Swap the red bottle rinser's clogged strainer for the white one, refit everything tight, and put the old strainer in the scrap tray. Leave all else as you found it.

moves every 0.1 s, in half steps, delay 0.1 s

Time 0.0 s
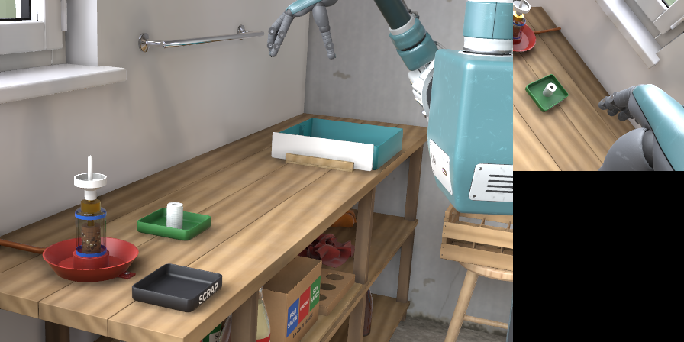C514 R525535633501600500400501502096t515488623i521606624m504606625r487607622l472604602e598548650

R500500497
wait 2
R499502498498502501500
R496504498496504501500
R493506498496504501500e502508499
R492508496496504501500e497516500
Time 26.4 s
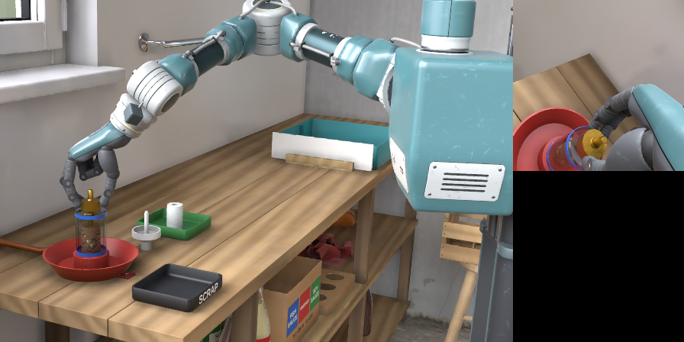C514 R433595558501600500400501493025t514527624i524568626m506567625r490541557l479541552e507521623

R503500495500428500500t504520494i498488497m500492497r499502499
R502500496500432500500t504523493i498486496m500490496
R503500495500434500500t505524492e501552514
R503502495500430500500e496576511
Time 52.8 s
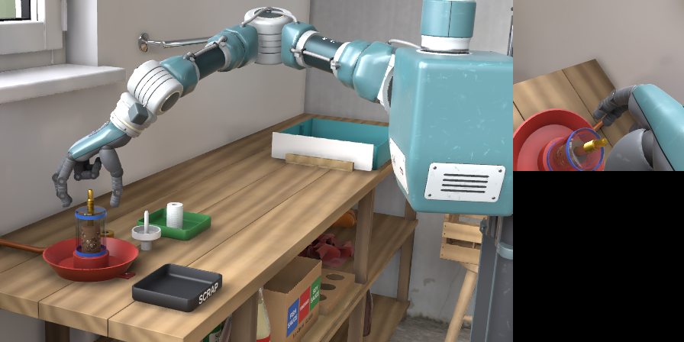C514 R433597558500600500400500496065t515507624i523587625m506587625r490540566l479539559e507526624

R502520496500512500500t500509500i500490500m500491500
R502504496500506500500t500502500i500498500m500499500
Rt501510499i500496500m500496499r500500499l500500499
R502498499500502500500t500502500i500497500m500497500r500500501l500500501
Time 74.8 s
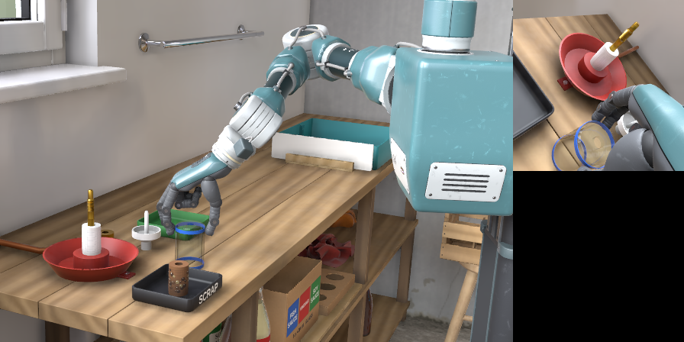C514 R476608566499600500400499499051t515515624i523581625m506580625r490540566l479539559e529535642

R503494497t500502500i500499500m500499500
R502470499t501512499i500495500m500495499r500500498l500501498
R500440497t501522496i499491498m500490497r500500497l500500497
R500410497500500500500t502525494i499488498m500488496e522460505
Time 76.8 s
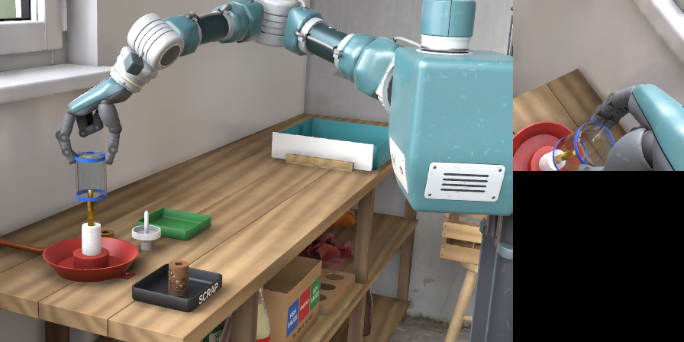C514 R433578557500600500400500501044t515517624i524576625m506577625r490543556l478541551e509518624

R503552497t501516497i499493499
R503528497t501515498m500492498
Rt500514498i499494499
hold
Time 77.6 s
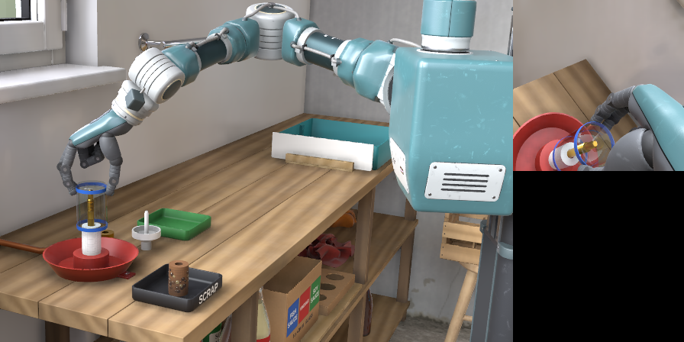C514 R434590558500600500400500501044t515517624i524576625m506577625r490543556l478541551e508524624

R502526499t501517497m500491498
R503528497t501518497i499492499
R503530497
R503532497
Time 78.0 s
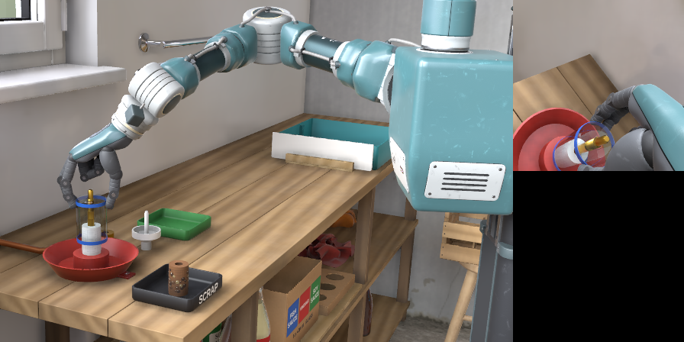C514 R434596558500600500400500501044t515517624i524577625m506577626r490543556l478541551e507526624

R503528497t501513498i499494499m500492498
R503518497500498500500t500504500i500498500m500497500
R503510497502496499500t500499500i500501500m500501500
Rt500499500i500501500m500501500
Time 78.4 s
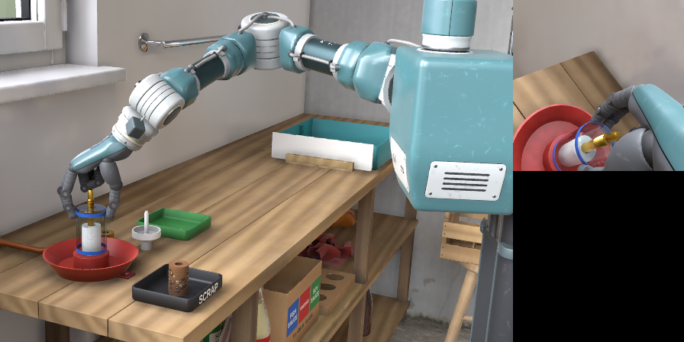C514 R433600558499600499400499500045t515517624i524577625m506577626r490543556l478541551e506529624

Rt500498500i500502500m500502500
Rt500498500i500503500m500502500
Rt500494500i500506500m500506500r500499501l500499501
Rt500492500i500508500m500508500r500497503
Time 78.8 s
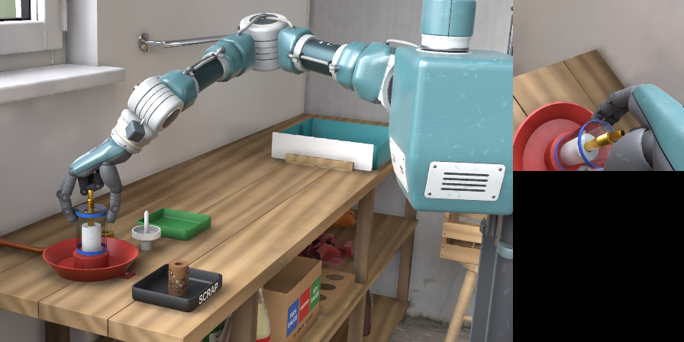C514 R434602558500600500400500499050t515514624i524580625m506580626r490543556l478541551e506529623

Ri500506500m500506500r500498506l500499504
Rr500499504l501499504
Rr500500503l501499506
R502486499501496502500r500500502
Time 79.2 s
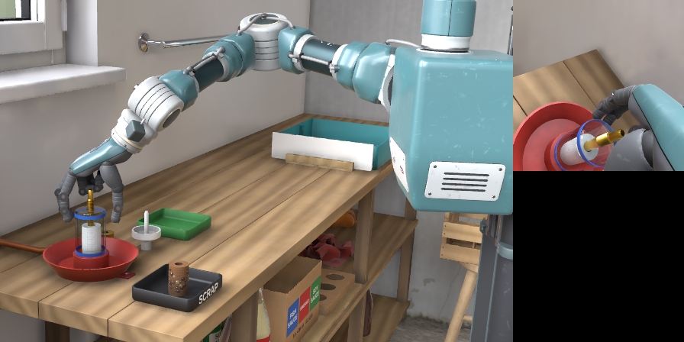C514 R434602558500600500400500499064t515507624i524587625m506587626r490540561l478540555e506529623

R502460499500486500500r500500502l500499504
R503432500500476500500r500500502l500500502e523468515
R503408503500468500500r500500502e529458517
R502408519500464500500t500505500i500496500m500495500r500500503
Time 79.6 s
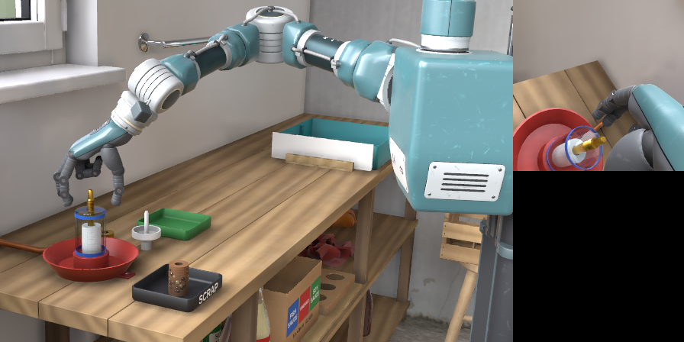C514 R434592558500600500401500487065t515507624i524587625m506587626r490540564l478539559e508525625

R500436557500464500500i500490500
R496472591500464500500t500505500i500495500m500495500
R495498609500464500500t500504500i500495500m500495500
R496516606502462499500t500504500i500497500m500495500
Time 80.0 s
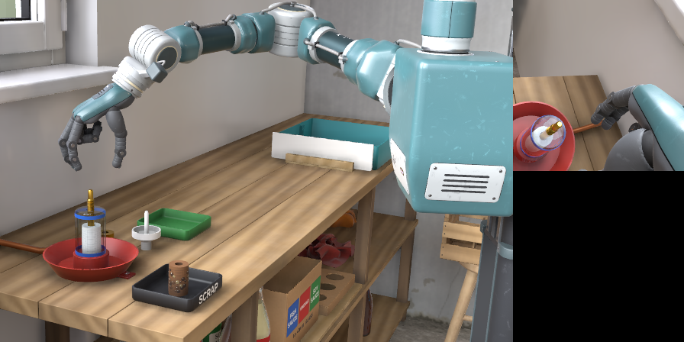C514 R433581572500600500408500462054t515512624i524580625m506582626r490540566l478539559e518523633

R497542595503462500500t500504500
R497568577503462500500t500501500i500499500e515544516
R500590557502462499500t501509499i500495499m500495498r500500498l501500499e498544504
R499600537502462499500t500501500i500499500m500499500r501500500l501500500
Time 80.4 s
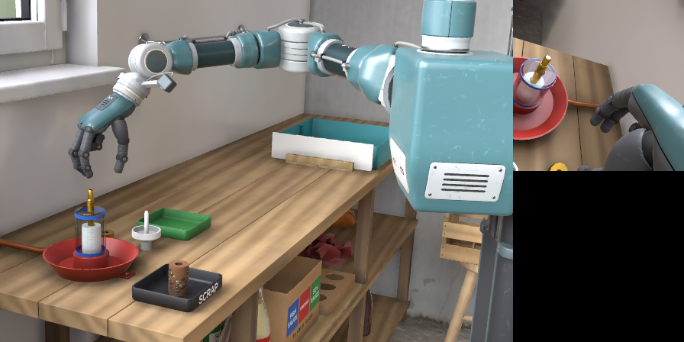C514 R431591591500600500421500438047t515515624i524577625m506577626r490540566l478539559e524532639

R501606520501462502500i500501500r501500500
R502596509501466502500r500500501l500500501
R504576502501472502500t500499500m500501500
R503550497501482502500
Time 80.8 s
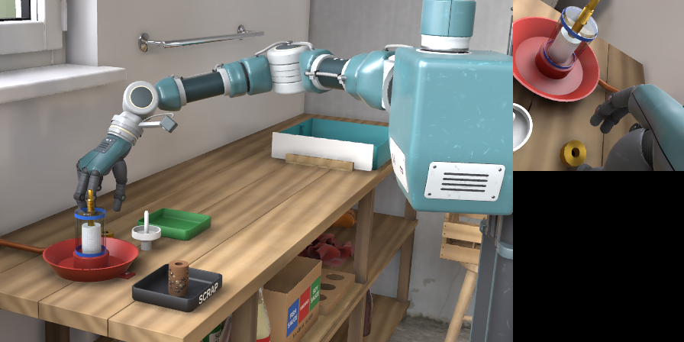C514 R431612595500600499439500421045t515517624i524577625m506576626r490540566l479539559e521543637

R503524497
R502504499500498500500
hold
hold
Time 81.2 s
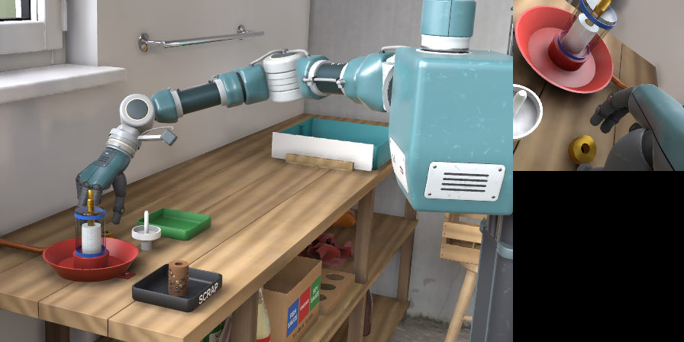C514 R431617595500600499444499417045t515517624i524577625m506577625r490540566l479539560e519547636

R503510497
R504522499e497504497
R504526499
R502520499503498500500t500503500i500497500m500497500
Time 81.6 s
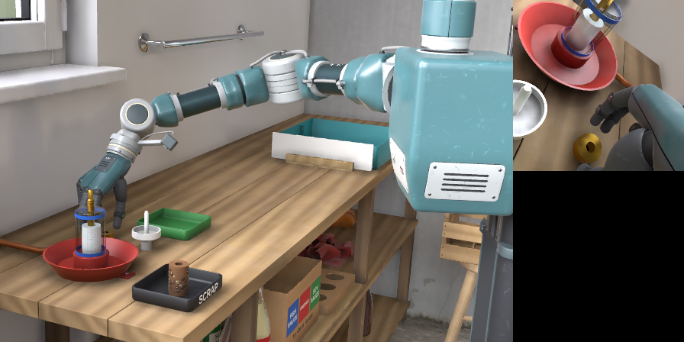C514 R431620595500600499444499417045t515517624i524577625m506577625r490540566l479539560e519547636

Rt500509500i500492500m500491500
R503502497500496500500t500502500i500497500m500498500
R503498497500496500500t500508499i500497500m500497499r500500499l500500499
Rt501516496i499493498m500493497r500500497l500500497
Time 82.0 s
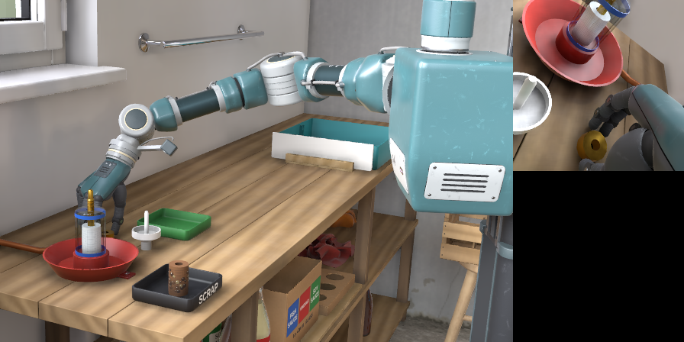C514 R431622595500600500446500416035t515522624i524572625m506572625r490540566l479539560e518548635

Rt502525493i499487497m500487496l501500497
R502498499t502522493r500500497
R502494499500498500500i499489498m500488497r500500497l501501498
R502468499500488500500t501518495i499491498m499490497l500500498
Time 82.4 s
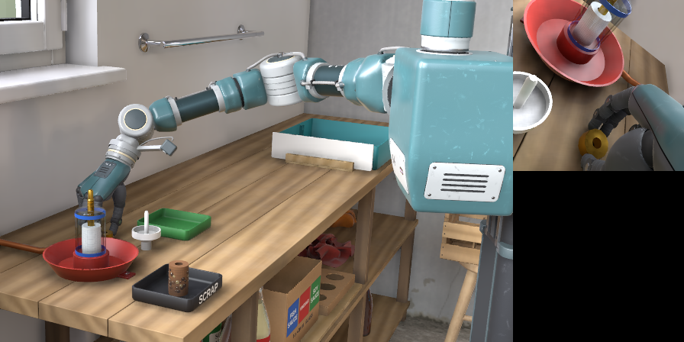C514 R431622595500600500446500416026t516528623i524569625m506569625r490540563l479539557e518548635

R503438497500478500500t501514497i499493499m499492498r500500497l500500498
R502408496500470500500t501516496m499491497r500500497l500500498
R502392496500464500500l500501498e480466488
R501384489500460500500t501518494i499491497m500490496r500501497l500501498e476460483
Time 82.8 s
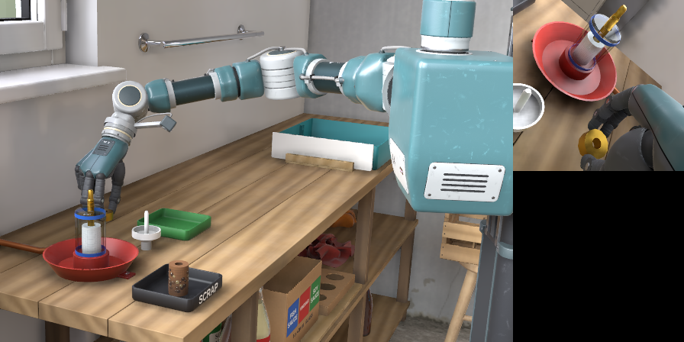C514 R431608595500600500462500408026t515527624i524569625m506569625r490540560l479540554e517546634

R502384478500460500500t502521493i498490497m500489496l500501498e467460475
R505394458499460498500t502522493m500488496e461464467
R503410436502460499500r500501499l500501499
R504442412502460499500l500501499
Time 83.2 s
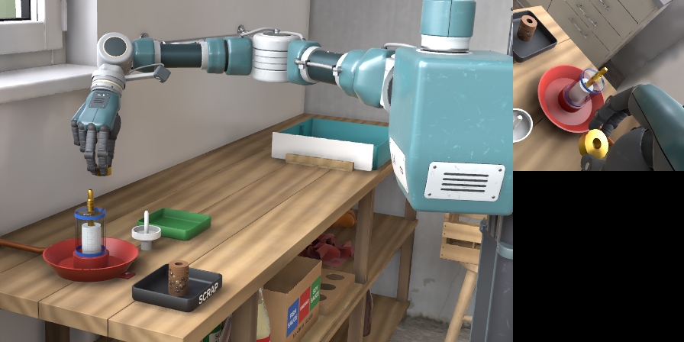C514 R432585589500600499490499400026t515528624i523568625m506569625r490541557l478541552e512537630

R504470394500460500500
R505492385500462500500r499501499e448496442
R505502391500462500500e449496436
R505512417500468500500
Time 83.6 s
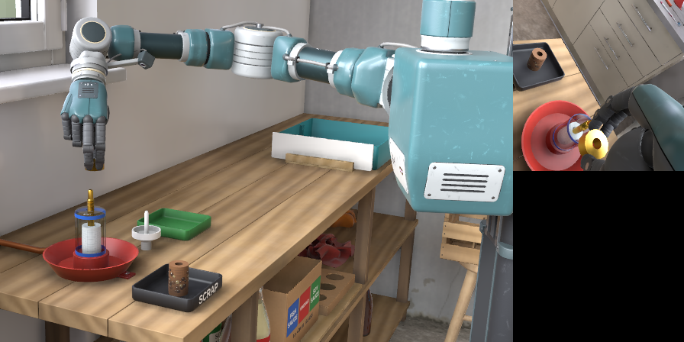C514 R432580568500600500519500402026t515527624i523568625m506569625r490542556l478542551e502534620

R504522448500478500500
R504518476500488500500
hold
hold
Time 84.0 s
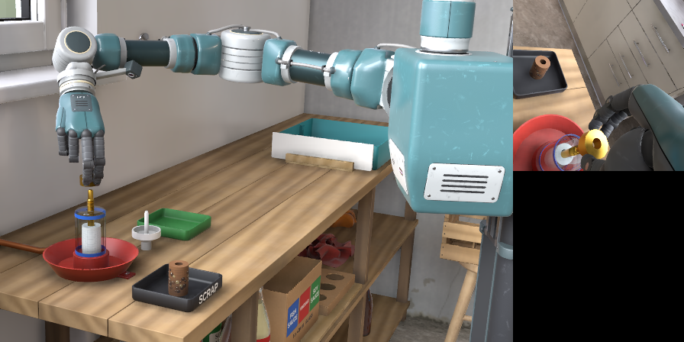C514 R433584558500600500533500406026t515527624i523568625m506569625r490542556l478542551e496535612

hold
R503508497500492500500
R504518499500484500500
R504522499500476500500
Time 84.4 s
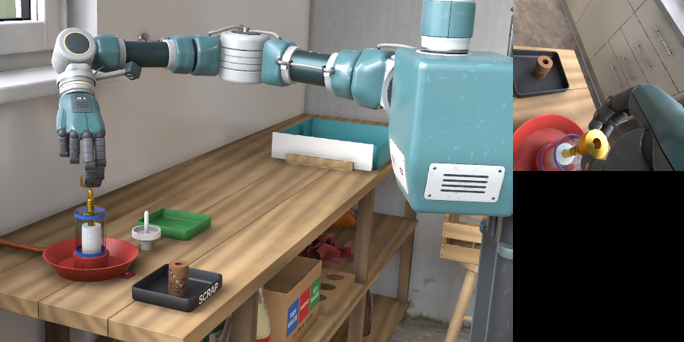C514 R433585558500600500537500407026t515527624i523568625m506569625r490542556l478542551e496536611

R504520499500472500500
R503522497502470499500
R503526497502472499500
R503526497502476499500
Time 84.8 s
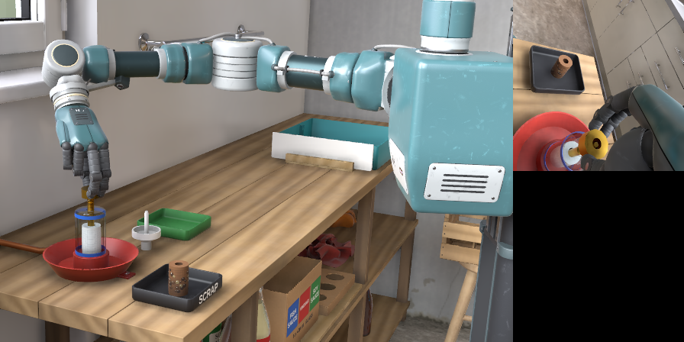C514 R433590558500600500554499416026t515527624i523568625m506569625r490542556l478542551e493539606

R504524499500484500500
R505514496501502502500
R503504495501522502500e507498518
R503502495500544500500
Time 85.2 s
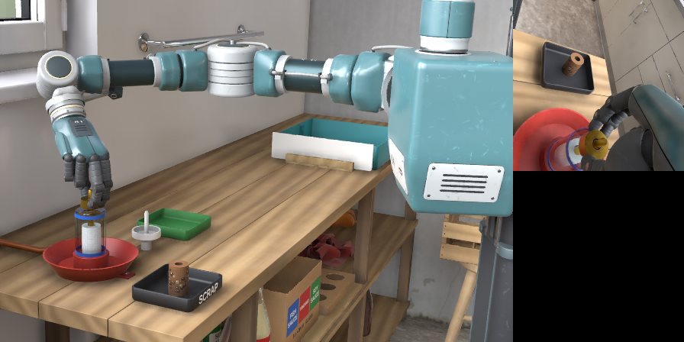C514 R433594558500600500559500419026t515527624i523568625m506568625r490542556l478542551e491541603

R501502494500566500500
R502502496498588501500e548496579
R502502496500602503500
R500502497500604503500t501523492r500501500e558476572
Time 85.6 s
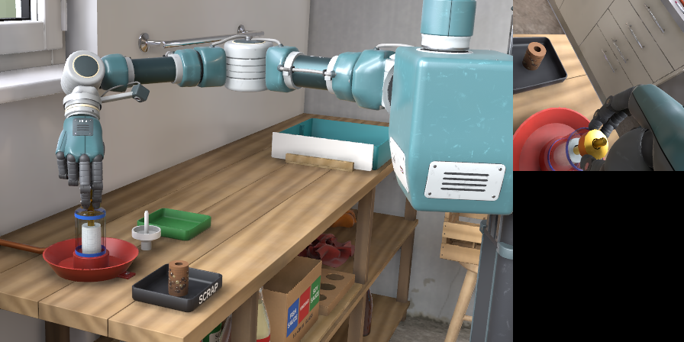C514 R433594558500600500511500401026t516527624i523568625m506568625r490542556l478542551e498540615

R500500497497600503500e554462557
R500500497497590503500
R500500497498578501500e525452518
R500498497498572501500
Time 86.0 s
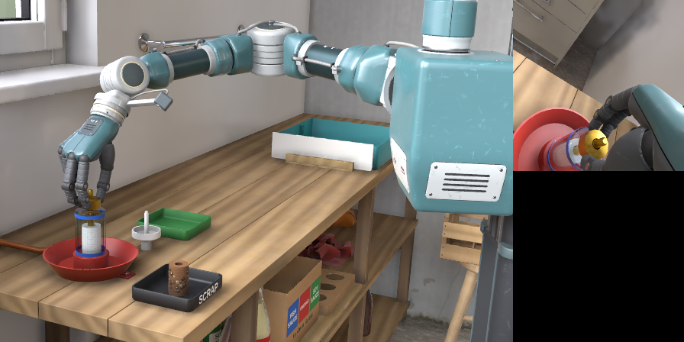C514 R433594558500600500446500416026t515527624i523568625m506568625r490543556l478542551e509533627

R500498497498570501500
R500498497498568501500e501474494
R502498496501566502500e499500498
R500498497501570502500
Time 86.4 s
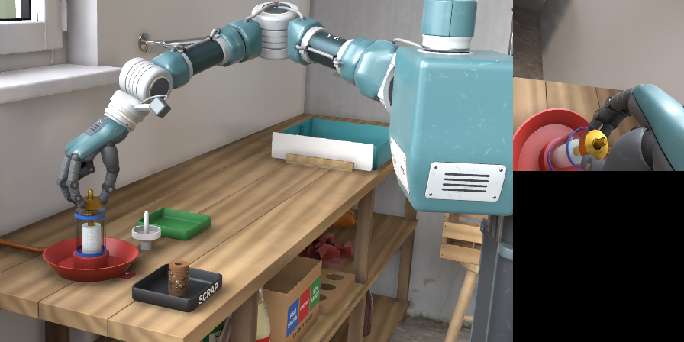C514 R433594558501600500412500452026t515527624i523568625m506568625r490543556l478542551e511524627

R500498497498580501500
R500498497498590501500
R500498497498600501500
R500498497500606500500e446494433
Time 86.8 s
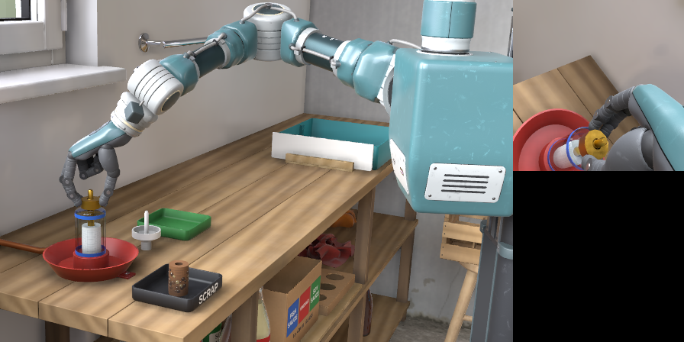C514 R433594558500600500400500509026t514527624i523568625m506569625r490543556l478542551e507524623

R502498499500610500500
R502498499500612500500e444498411
R503498497500612500500
R504498499500610500500
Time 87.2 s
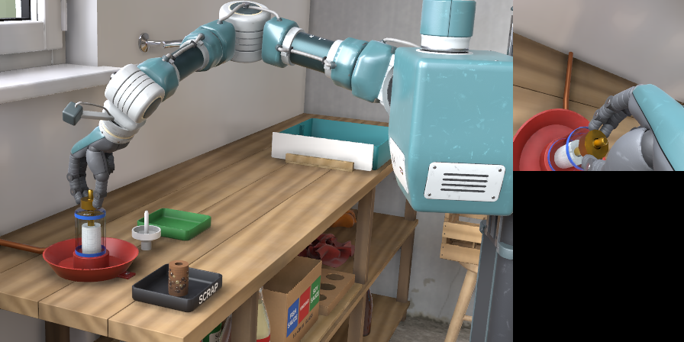C514 R433595558500600500437500578026t514527624i523568625m506569625r490543556l478542551e495523608

R506498498500610500500e463518419
R506498498500610500500e472500417
R506498498500594500500e480488424
R506498498500570500500t501519494i499492498m500489496e488492443
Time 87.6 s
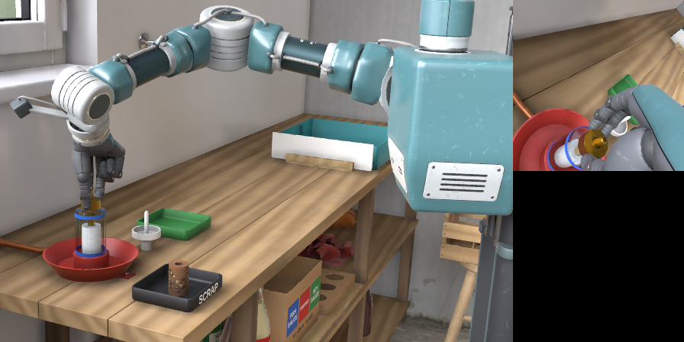C514 R433595558500600500511500599026t516528624i523569625m506569625r490543556l478542551e488526591

R506498498500544500500t500508498i500497499m500496498
R506498498500522500500t499500500i500501500m500501500
R506498498t499499500
Rt499499500i499502500m500502500
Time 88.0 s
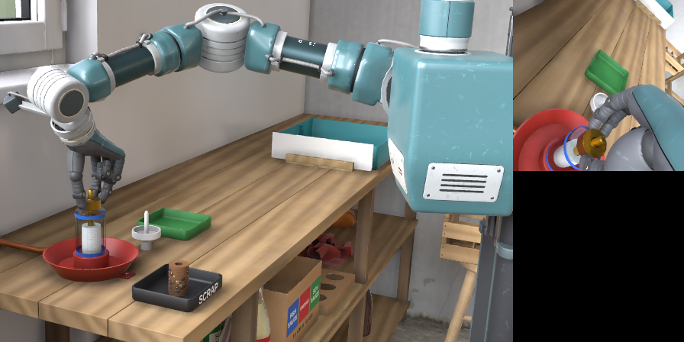C514 R433594558500600501538499592029t517526624i524570625m506570625r490543556l478542551e486525583

Rt499499500i500502500m500503500
Rt499496500i500504500m500505500
Rt499492500i500506500m500506500r500498504l500499501
Ri500504500r500499504l501498505
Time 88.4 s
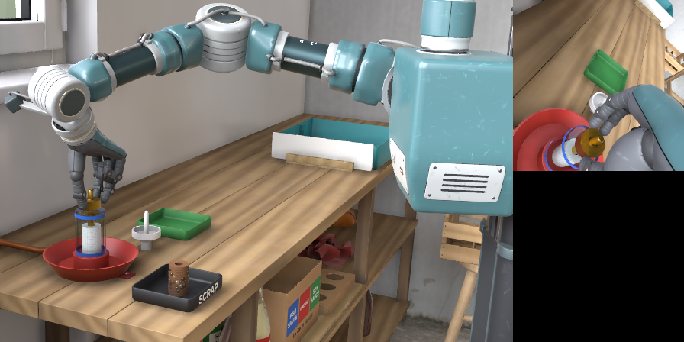C514 R433594557500600501538499592035t516523624i524573625m506574625r490543556l478542551e486525583

Rr500498507l500498504
R502498499498496501500l501498506
R502496499500476500500r500499505
R502496499500452500500r500500502l501500504
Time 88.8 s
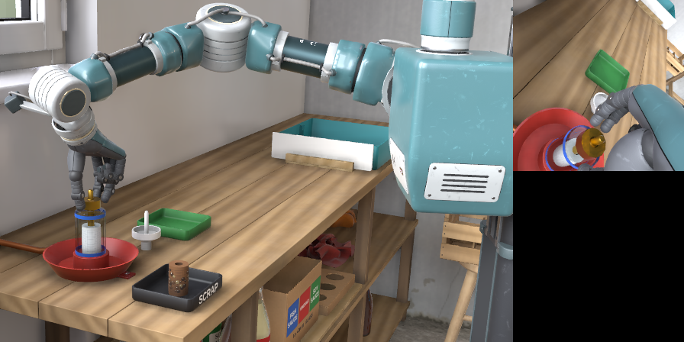C514 R433594557500600500535500594045t515517624i524576625m506577625r490540563l478539557e486525583

R502496499500424500500r500500502l500500502
R502498499500400500500e524466555
R503498497503390500500
R503498497503388500500e536474574
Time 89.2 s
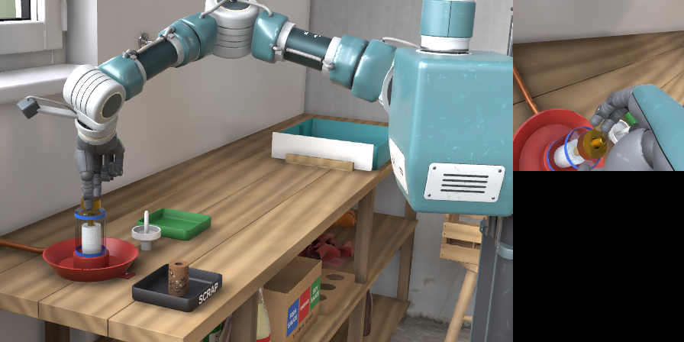C514 R433594558500600500476500597045t515517624i524576625m506577625r490540566l478539559e489520592

R503498497502388499500
R502498499500388500500e548492585
R502500499500390500500
R503498500500392500500e554508580
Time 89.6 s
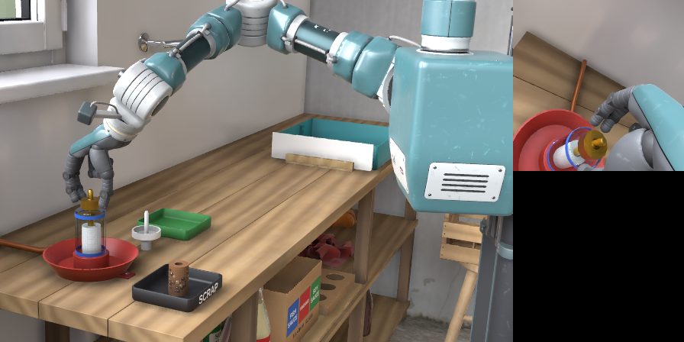C514 R433594558500600500413500549045t515517624i524576625m506577625r490540566l478539560e498515608

R503500500501400502500
R502500499501408502500e539506548
R502500499500416500500
R497498500499428498500
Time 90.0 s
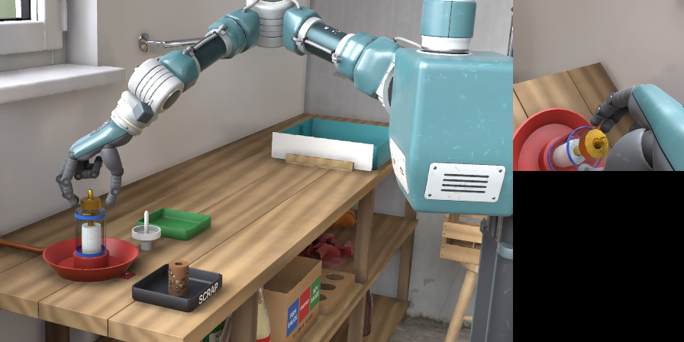C514 R434594557500600501402500480045t515517624i524576625m506577625r490540566l478539560e508517622

R498500501500436500500
R498500501500436500500e508544522
R500500500500434500500e499576521
R501502502502432499500e493590513
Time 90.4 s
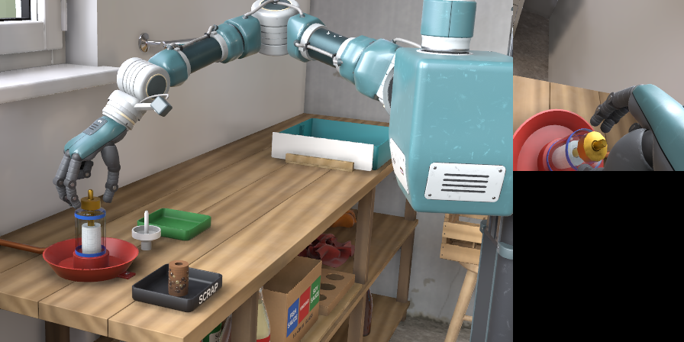C514 R433594557500600500423500436045t515517624i524576625m506577625r490540566l478539560e511521626

R503502500502430499500e488588502
R502500499503418500500
R502500499502404499500
R502500496500394500500
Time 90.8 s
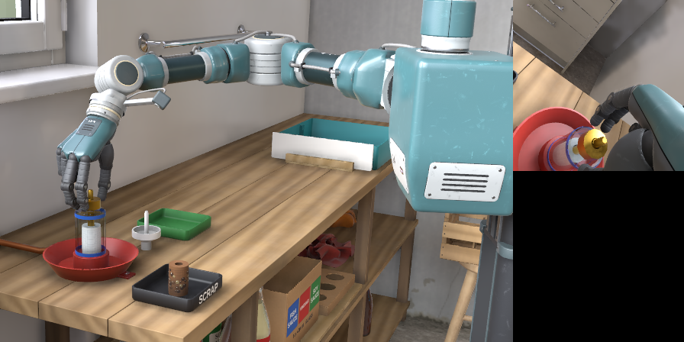C514 R433594558500600501468501405045t515517624i524576625m506577625r490540566l478539560e508538626

R502502496500390500500e434546415
R502500496500398500500t500506500i500495500m500494500
R505500496502412499500t500511500i500489500m500489500
R503496497503436500500t500503500i500499500m500499500
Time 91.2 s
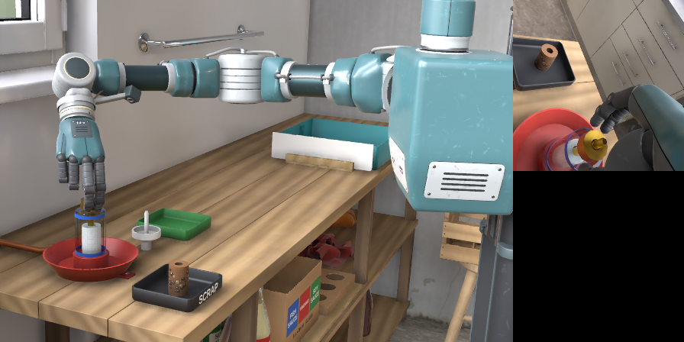C514 R433594557500600498541498409039t515519624i524574625m506574625r490540566l478539560e496546611

R503496500503462500500t501510499i500496500m500497499r500500498l501501499
Rt501518495i499494498m500495497r500500497l501500497
R502498499503504500500t502525493i499489498m500490497r500500497l501500497
R502498496503530500500i499492498r500500497l501500497e513494526
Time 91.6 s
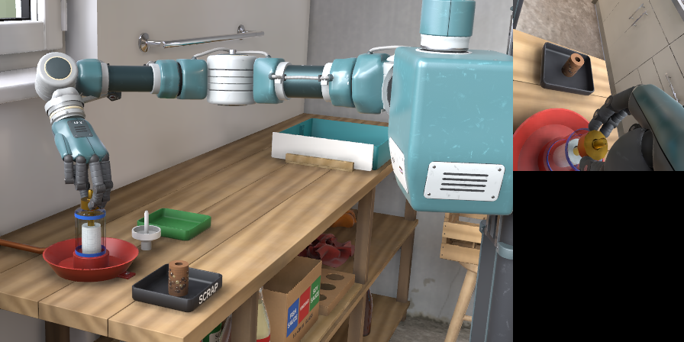C514 R433594558500600499561499421027t516526624i523568625m506569624r490540564l479539558e491546602

R503498495503554503500t502523493i499490498m499490498r500500497l501500497
R503498497503578503500
R503498497501598502500t502524492i499490497m499490497r500500497l500500498
R502498499498608501500l500500498e562494584
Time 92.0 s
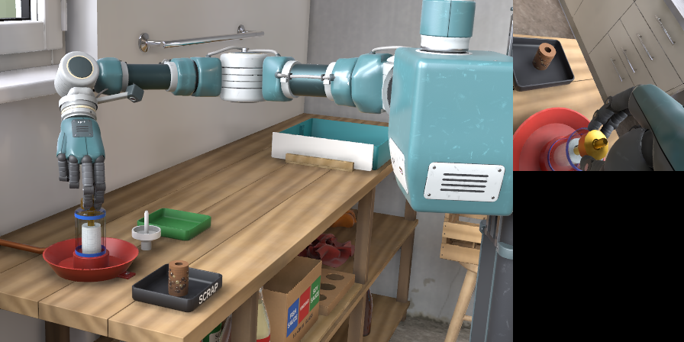C514 R433594558500600500522500402026t516526624i524567625m506568624r490540561l479539554e496545612

R502498499498608504500r500501497e558476572
R500498497498600504500e548462554
R500496497498588501500l500501499
R500496497498580501500
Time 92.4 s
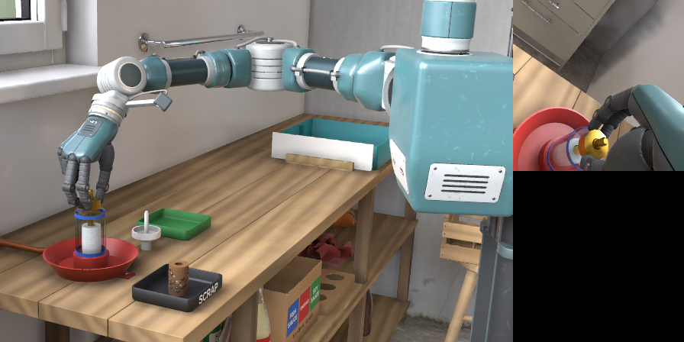C514 R433594558500600500450500413026t516527624i524567625m506568624r490541558l479539553e508541627

R500496497498578501500r500501499l500501499e513466510
R502496499498576501500e502464499
R503496497498576501500
R502496496498580501500i498489497m500489496r499501499l500501499e483482483
